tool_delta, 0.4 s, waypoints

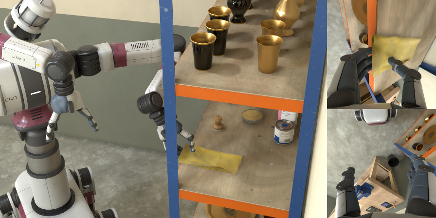R -334 936 1307, 0 100 0, 89 0 45, 126, tips 0 -75 145, 23 74 147, 0 74 147, -23 74 147. L 36 1175 1485, 54 82 -18, 78 -57 -25, 31, tips 0 25 145, 23 -23 147, 0 -24 147, -23 -24 146. Camera 1194, -2 55 83, 100 4 0

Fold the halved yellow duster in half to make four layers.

R500500500 L499507495500500500487t500491500i500503500m500501500r500502500
